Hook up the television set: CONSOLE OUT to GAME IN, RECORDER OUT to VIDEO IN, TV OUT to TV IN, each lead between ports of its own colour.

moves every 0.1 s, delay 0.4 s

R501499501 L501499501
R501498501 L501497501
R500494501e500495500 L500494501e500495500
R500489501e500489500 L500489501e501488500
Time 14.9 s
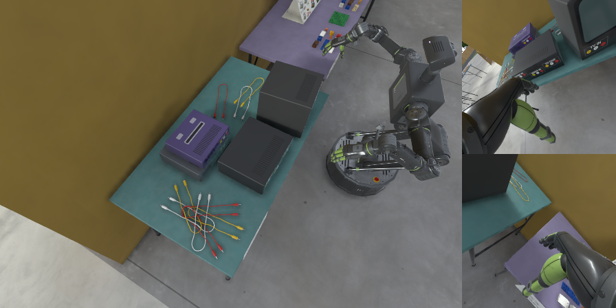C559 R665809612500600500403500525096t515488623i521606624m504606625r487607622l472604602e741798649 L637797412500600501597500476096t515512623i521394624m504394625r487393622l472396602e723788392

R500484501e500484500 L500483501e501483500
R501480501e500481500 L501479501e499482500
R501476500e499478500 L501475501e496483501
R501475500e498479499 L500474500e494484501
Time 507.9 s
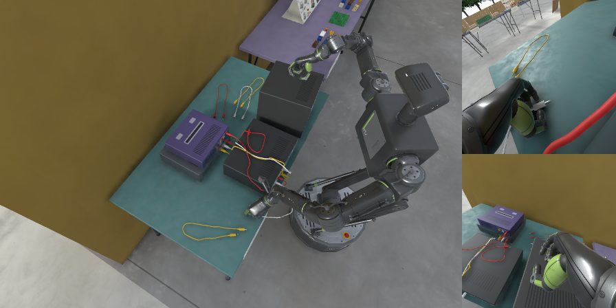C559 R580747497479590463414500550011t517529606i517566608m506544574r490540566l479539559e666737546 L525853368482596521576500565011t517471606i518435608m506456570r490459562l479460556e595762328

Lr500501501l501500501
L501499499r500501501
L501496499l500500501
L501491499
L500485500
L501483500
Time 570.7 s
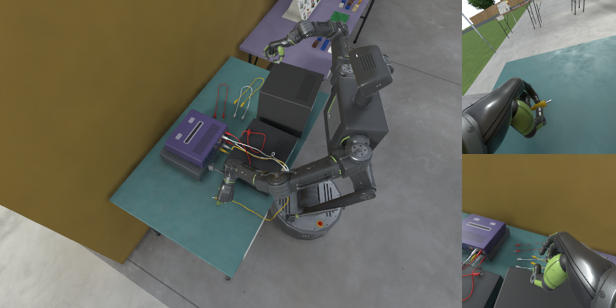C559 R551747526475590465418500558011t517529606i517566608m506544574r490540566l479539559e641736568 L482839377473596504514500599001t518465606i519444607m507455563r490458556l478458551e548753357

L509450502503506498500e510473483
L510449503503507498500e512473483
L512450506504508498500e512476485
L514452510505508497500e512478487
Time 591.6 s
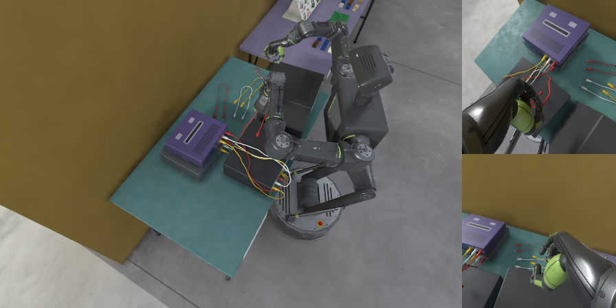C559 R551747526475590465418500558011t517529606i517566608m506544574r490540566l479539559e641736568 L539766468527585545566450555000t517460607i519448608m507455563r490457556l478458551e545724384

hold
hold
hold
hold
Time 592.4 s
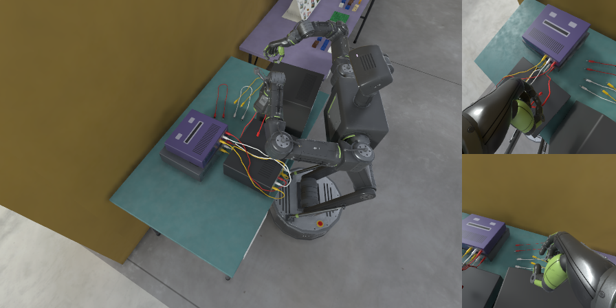C559 R551747526475590465418500558011t517529606i517566608m506544574r490540566l479539559e641736568 L539766468527585545566450555000t517460607i519448608m507455563r490457556l478458551e545724384

hold
hold
hold
hold
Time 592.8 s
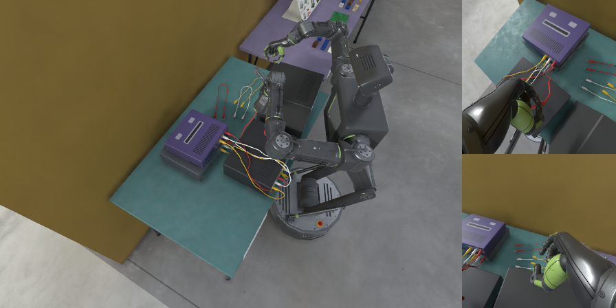C559 R551747526475590465418500558011t517529606i517566608m506544574r490540566l479539559e641736568 L539766468527585545566450555000t517460607i519448608m507455563r490457556l478458551e545724384

hold
hold
hold
hold
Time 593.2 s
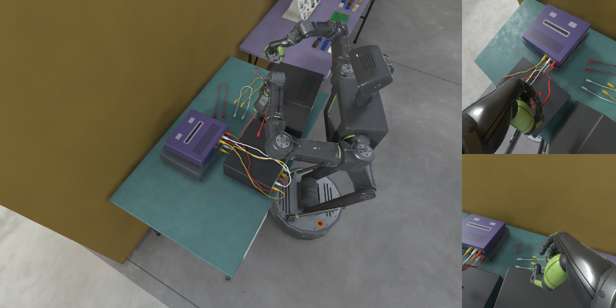C559 R551747526475590465418500558011t517529606i517566608m506544574r490540566l479539559e641736568 L539766468527585545566450555000t517460607i519448608m507455563r490457556l478458551e545724384

hold
hold
hold
hold
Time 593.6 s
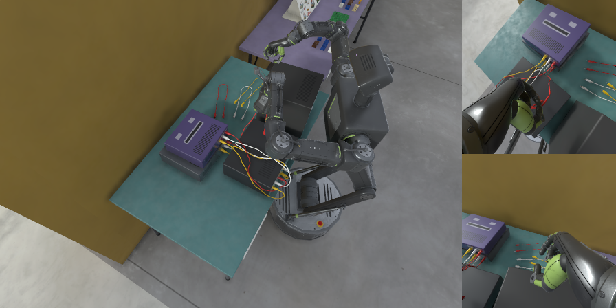C559 R551747526475590465418500558011t517529606i517566608m506544574r490540566l479539559e641736568 L539766468527585545566450555000t517460607i519448608m507455563r490457556l478458551e545724384

hold
hold
hold
hold
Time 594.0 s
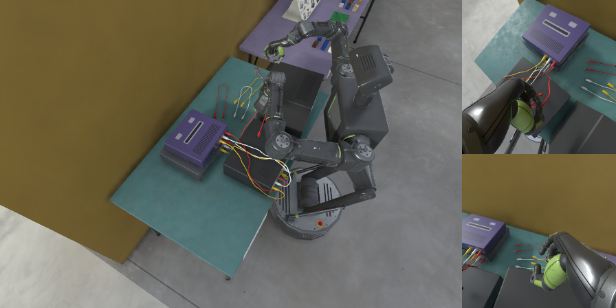C559 R551747526475590465418500558011t517529606i517566608m506544574r490540566l479539559e641736568 L539766468527585545566450555000t517460607i519448608m507455563r490457556l478458551e545724384

hold
hold
hold
hold
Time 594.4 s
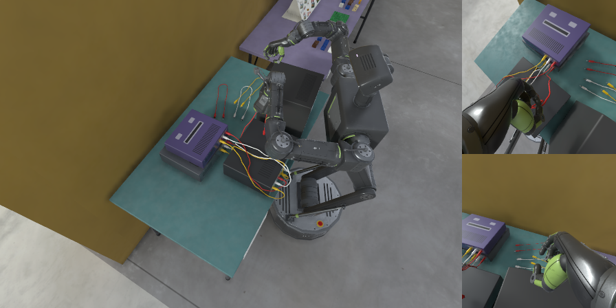C559 R551747526475590465418500558011t517529606i517566608m506544574r490540566l479539559e641736568 L539766468527585545566450555000t517460607i519448608m507455563r490457556l478458551e545724384

hold
hold
hold
hold
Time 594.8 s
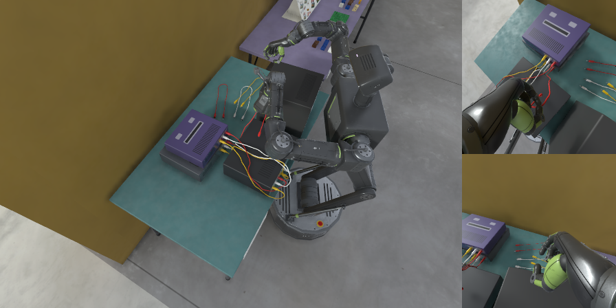C559 R551747526475590465418500558011t517529606i517566608m506544574r490540566l479539559e641736568 L539766468527585545566450555000t517460607i519448608m507455563r490457556l478458551e545724384

hold
hold
hold
L511502501500498501500
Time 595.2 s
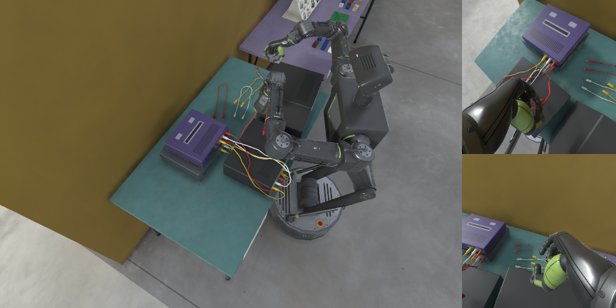C559 R551747526475590465418500558011t517529606i517566608m506544574r490540566l479539559e641736568 L539766468527585545566450555000t517460607i519448608m507455563r490457556l478458551e545724384

L521507504500496501500
L529512506500495500500
L533516506500494499500
L533521501499495499500
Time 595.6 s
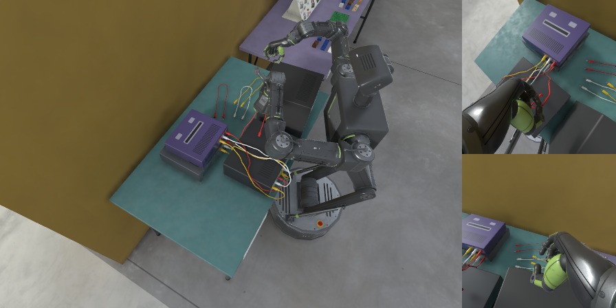C559 R551747526475590465418500558011t517529606i517566608m506544574r490540566l479539559e641736568 L539766468527585545566450556000t517460607i519448608m507455563r490457556l478458551e545724384

L529524495498496499500
L526527490496499499500e500508507
L522528485493502499500
L520529482492504499500
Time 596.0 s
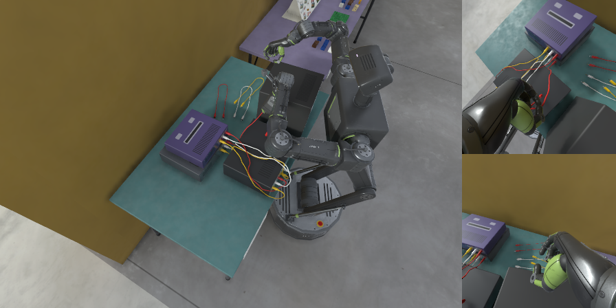C559 R551747526475590465418500558011t517529606i517566608m506544574r490540566l479539559e641736568 L550772470524585547562450560000t517460608i519448608m507455563r490457556l478458551e545726388

L519529481491505499500
L515529480490506500500
L511528479490506500500
L508528476490506499500
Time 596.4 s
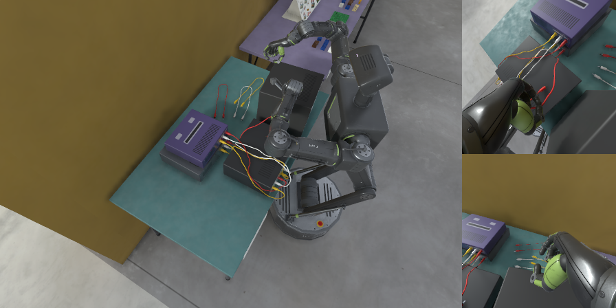C559 R551747526475590465418500558011t517529606i517566608m506544574r490540566l479539559e640736568 L561784467523588542560453565000t517460607i519448608m507455563r490457556l478458551e545730390

L504528474490506498500
L499528473491505498500
L496527473491505498500
L496525474492505499500
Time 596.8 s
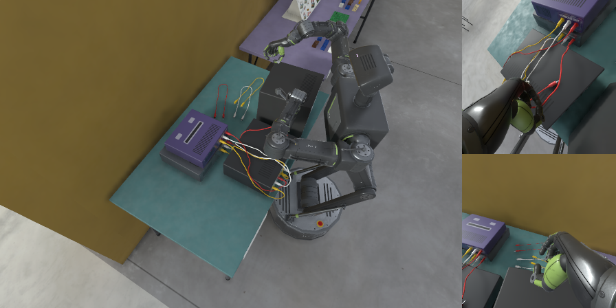C559 R551747526475590465418500558011t517529606i517566608m506544574r490540566l479539559e640736568 L568799456527593525566463565000t517460607i519448608m507455563r490457556l478458551e544737391

L495522476493505499500
L495517480495504499500
L496512484497503500500i504518486
L498506491
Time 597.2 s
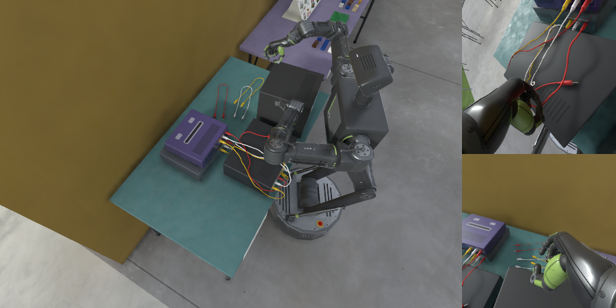C559 R551747526475590465418500558011t517529606i517566608m506544574r490540566l479539559e640736568 L567811444531595509571471564000t517460607i519448608m507455563r490457556l478458551e544742386

L500501497
L500499499499500500500
hold
L501499499
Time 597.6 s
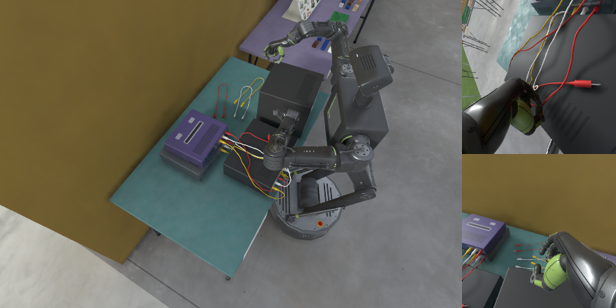C559 R551747526475590465418500558011t517529606i517566608m506544574r490540566l479539559e641736568 L565818436532595501574474562000t517460607i519448608m507455563r490457556l478458551e544744383

L501499499501500500500e500497501
L500495500504498497500e500496494
L499490502507497494500
L498486504510496492500
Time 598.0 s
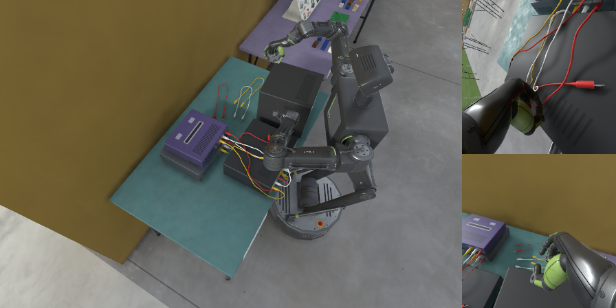C559 R551747526475590465418500558011t517529606i517566608m506544574r490540566l479539559e641736568 L565819436532595500574475562000t517460607i519448608m507455563r490457556l478458551e544744383

L497484506512495490500
L497483507514494490500
L497482507514494490500
L498482507514494490500
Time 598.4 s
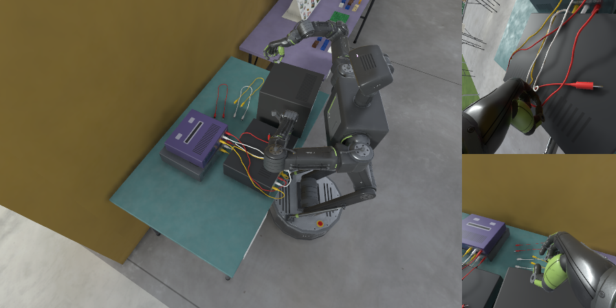C559 R551747526475590465418500558011t517529606i517566608m506544574r490540566l479539559e641736568 L564817437537593506571468562000t517460607i519448608m507455563r490457556l478458551e544743379

L498482508514494490500
L498482508514494490500
L497482509514494490500
L498482509514494490500
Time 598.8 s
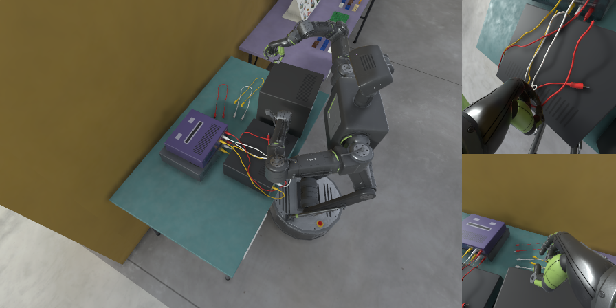C559 R551747526475590465418500558011t517529606i517566608m506544574r490540566l479539559e641736568 L563809441549583527560446559000t517460608i519448608m507455563r490457556l478458551e544744368

L498481510514494490500
L498481511514495491500
L498480511515495491500
L499480512515494490500
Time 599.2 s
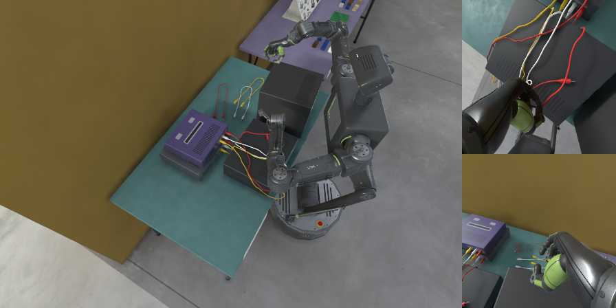C559 R551747526475590465418500558011t517529606i517566608m506544574r490540566l479539559e641736568 L562800447558565550542424549000t517460608i519448608m507455563r490457556l478458551e547748357

L499480513515494490500
L499480513515494491500
L499480514515494491500
L500481514515495491500
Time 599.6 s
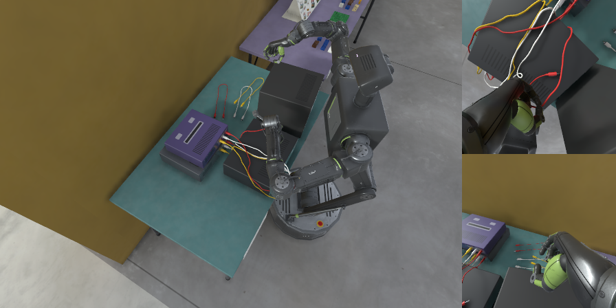C559 R551747526475590465418500558011t517529606i517566608m506544574r490540566l479539559e641736568 L561791453561543567527410534000t517460608i519448608m507455563r490457556l478458551e549752352

L502483513514495491500e505513496
L504485511514494491500e506514496
L507489509515494491500e509519494
L512496506515494491500
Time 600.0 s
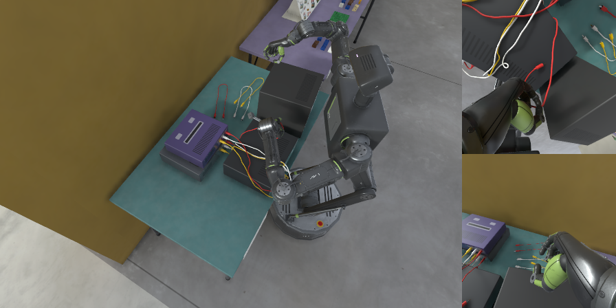C559 R551747526475590465418500558011t517529606i517566608m506544574r490540566l479539559e641736568 L560783459559521578512402518000t517460608i519448608m507455563r490457556l478458551e551756351

L518503502514494492500
L524513495511494495500
L528521488507496497500
L528525483504497499500
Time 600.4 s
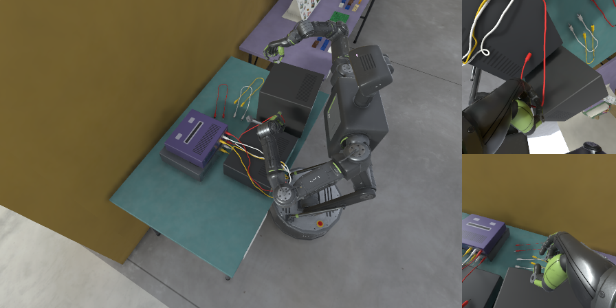C559 R551748526475590465418500558011t517529606i517566608m506544574r490540566l479539559e641736568 L561776465553496585498400497000t517460608i519448608m507455563r490457556l478458551e554763349

L526526480502498500500
L522524477500499501500t503481486i504516489
L518522473498499501500
L511519469495500502500
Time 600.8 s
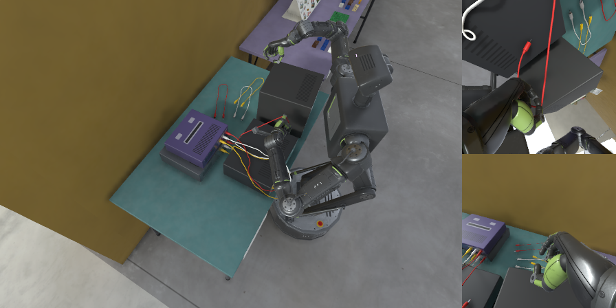C559 R550748526475590465418500558011t517529606i517566608m506544574r490540566l479539559e641736568 L570783462544477587489403480000t517459607i519450607m507455563r490457556l478458551e565776339

L504515466493502503500
L494512467492504504500i504517488
L484511470491505505500
L477509475490505505500
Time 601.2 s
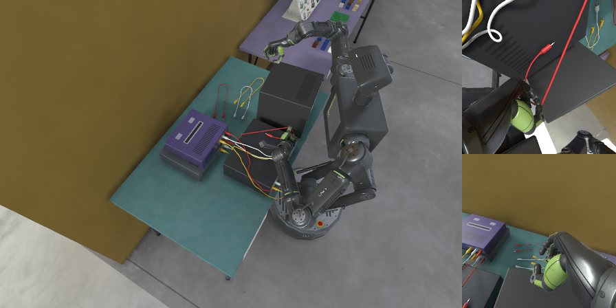C559 R550748526475590465418500558011t517529606i517566608m506544574r490540566l479539559e641736568 L575794452540478589491402480000t517459607i519449607m507455563r490457556l478458551e575776328

L475507480491504505500t503480485
L477505485493503504500
L482503489495503503500
L491501494
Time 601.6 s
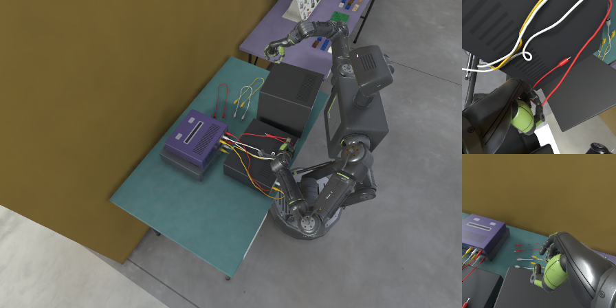C559 R551747526475590465418500558011t517529606i517566608m506544574r490540566l479539559e641736568 L572799440545490589496401491000t517459608i519450607m507455563r490457556l478458551e578772323

hold
L502499499
hold
hold
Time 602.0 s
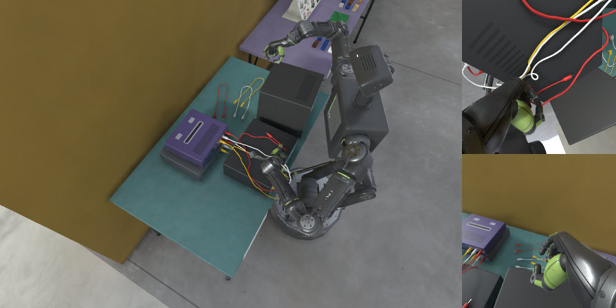C559 R551748526475590465418500558011t517529606i517566608m506544574r490540566l479539559e641736568 L562802433550502587501400502000t517459608i519450607m507455563r490457556l478458551e575769324

L503500498
L505501497
L506501497
L506501496
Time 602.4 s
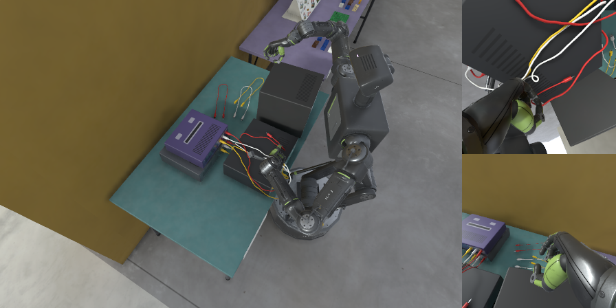C559 R551747526475590465418500558011t517529606i517566608m506544574r490540566l479539559e641736568 L561802433550503587502400502000t517459608i519450607m507455563r490457556l478458551e575768324

L506501496
L505501497
L505501497
L506501497
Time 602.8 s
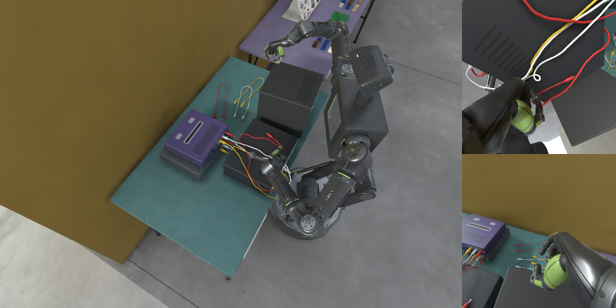C559 R551747526475590465418500558011t517529606i517566608m506544574r490540566l479539559e641736568 L563803432550503587502400502000t517459608i519450607m507455563r490457556l478458551e576768323

L506501497
L505501496
L505501496
L506501496
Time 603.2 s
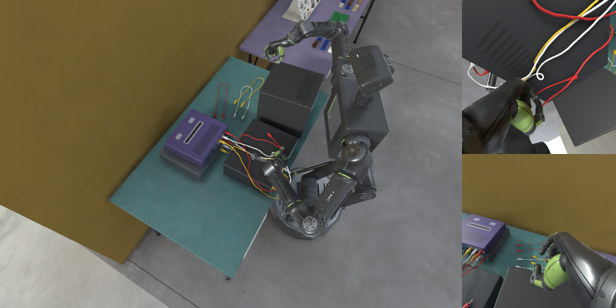C559 R551747526475590465418500558011t517529606i517566608m506544574r490540566l479539559e641736568 L565804431550503587502400502000t517459608i519450607m507455563r490457556l478458551e578768321

L506501497
L506501497
L507500496
L507500496
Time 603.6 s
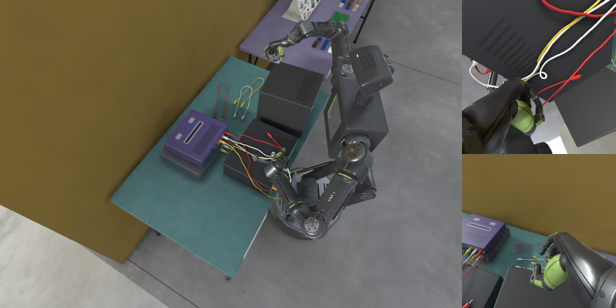C559 R551747526475590465418500558011t517529606i517566608m506544574r490540566l479539559e641736568 L567805429550503587502400502000t517459608i519450607m507455563r490457556l478458551e579768320

L507501496
L507501496
L500498499
hold
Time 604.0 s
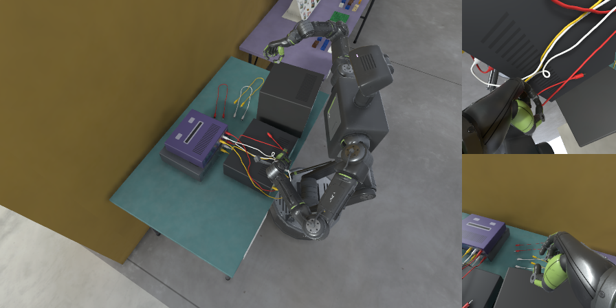C559 R550748526475590465418500558011t517529606i517566608m506544574r490540566l479539559e641736568 L569805428550503587502400502000t517459608i519450607m507455563r490457556l478458551e581768319

L500498500
hold
hold
hold
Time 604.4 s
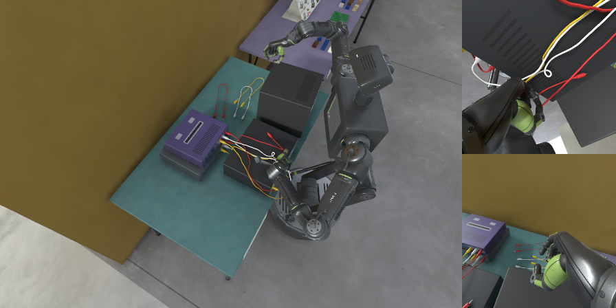C559 R551747526475590465418500558011t517529606i517566608m506544574r490540566l479539559e641736568 L569806428550503586502400502000t517459608i519450607m507455563r490457556l478458551e581768319

L501501499496500502500
L501503498493500504500
L501504498491500506500
L501506498489500507500
